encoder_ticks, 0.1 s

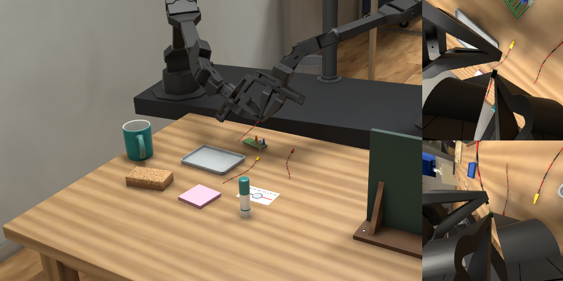R joints 40 35 76 64 45 154, 448 21 106, 2 84 -54, 48 -49 -73, 4. L joints 50 25 79 -21 40 72, 476 42 124, 56 -31 -77, -5 91 -40, 6. Camera 1861 679 791, -78 -45 -43, -47 88 -7
2502,2441,2915,2772,2555,3795,4,2620,2338,2945,1813,2501,2865,6

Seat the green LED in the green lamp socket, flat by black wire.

2501,2442,2914,2772,2554,3791,0,2619,2338,2945,1813,2501,2864,0
